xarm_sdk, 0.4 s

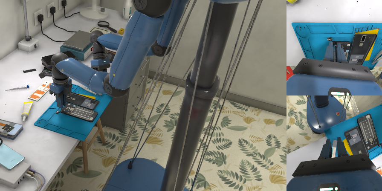R 349 -146 69, -34 33 -88, 25 93 26, 22. L 463 64 48, 0 0 -100, -16 -99 0, 12. Base. Camera -130 1092 989, 17 -79 -59, -94 -30 13
right.set_servo_cartesian([349.3, -146.0, 69.0, 163.6, -23.6, 171.6])
right.set_gripper_position(198)
left.set_servo_cartesian([462.6, 64.3, 47.6, 179.9, 0.0, -9.4])
left.set_gripper_position(113)
base.move(0.0, 0.0, 0.0)

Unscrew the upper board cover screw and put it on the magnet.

right.set_servo_cartesian([349.4, -146.0, 68.9, 163.7, -23.6, 171.6])
left.set_servo_cartesian([462.5, 64.4, 46.4, 179.9, 0.0, -9.3])
left.set_gripper_position(5)
base.move(0.2, 0.1, 0.0)
